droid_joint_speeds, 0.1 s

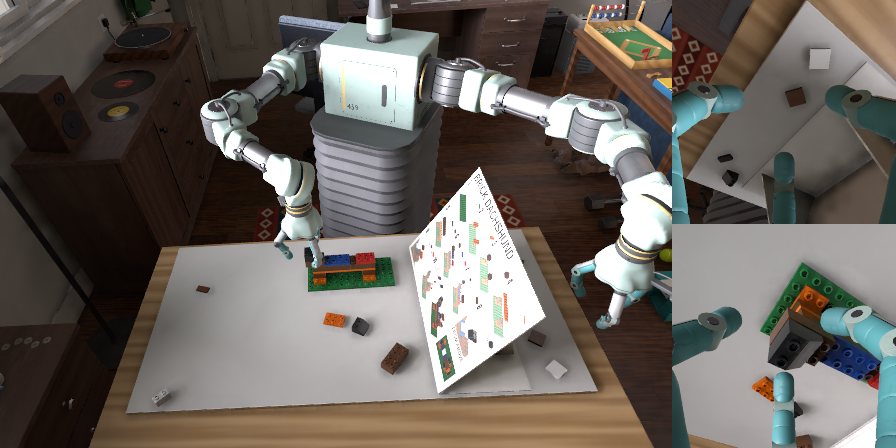R joints 89 10 -95 85 -122 103 102, 504 15 107, -2 0 -100, -51 86 1, 64, tips 0 -43 145, 34 19 147, -34 19 146. L joints 106 69 -105 56 -123 113 -47, 460 647 194, 0 0 -100, 100 8 0, 66, tips 0 41 143, 35 -20 143, -35 -20 143. Torso joints 353. Base. Camera 1120 458 906, -63 -36 -68, -45 89 -5

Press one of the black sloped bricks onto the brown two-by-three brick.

[0.11, 0.02, 0.03, 0.10, 0.00, 0.05, 0.06, 0.66, 0.000, 0.034, -0.032, -0.022, -0.013, -0.022, 0.022, -0.008, -0.022, 0.00, 0.00, 0.00, 0.00, 0.00, 0.00, 0.00, 0.54, 0.000, 0.000, 0.000, 0.000, 0.000, 0.000, 0.000, 0.000, 0.000, 0.000, 0.000, 0.000, 0.00]
